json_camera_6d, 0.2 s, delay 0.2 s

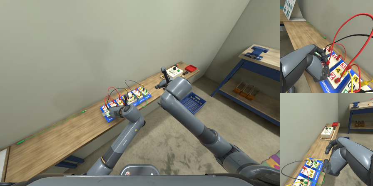R 115 -48 570, -54 13 83, 75 -37 55, 7, tips 17 30 107, 25 63 109, 6 44 75, -13 40 67. L -161 104 663, -7 -6 100, 96 -29 5, 0, tips 17 -35 108, 25 -56 110, 6 -45 63, -14 -43 56. Base. Head 0 48. Camera 624, 0 -67 -74
{"right": {"position": [0.115, -0.048, 0.570], "rotation": [-0.376, -0.920, -0.105, 0.750, -0.369, 0.549], "gripper": 0.007, "thumb": [0.017, 0.030, 0.107], "index": [0.025, 0.063, 0.109], "middle": [0.006, 0.044, 0.075], "ring": [-0.013, 0.040, 0.067]}, "left": {"position": [-0.161, 0.104, 0.663], "rotation": [-0.288, -0.955, -0.075, 0.955, -0.292, 0.045], "gripper": 0.000, "thumb": [0.017, -0.035, 0.108], "index": [0.025, -0.056, 0.110], "middle": [0.006, -0.045, 0.063], "ring": [-0.014, -0.043, 0.056]}, "base": [0.000, 0.000, 0.000], "head": [-0.001, 0.836]}

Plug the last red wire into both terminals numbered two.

{"right": {"position": [0.115, -0.048, 0.570], "rotation": [-0.376, -0.921, -0.105, 0.750, -0.369, 0.549], "gripper": 0.007, "thumb": [0.017, 0.030, 0.107], "index": [0.025, 0.063, 0.109], "middle": [0.006, 0.043, 0.075], "ring": [-0.013, 0.040, 0.067]}, "left": {"position": [-0.161, 0.106, 0.663], "rotation": [-0.288, -0.955, -0.075, 0.955, -0.292, 0.046], "gripper": 0.000, "thumb": [0.021, -0.048, 0.101], "index": [0.024, -0.044, 0.102], "middle": [0.006, -0.045, 0.063], "ring": [-0.014, -0.043, 0.056]}, "base": [0.000, 0.000, 0.000], "head": [-0.002, 0.836]}
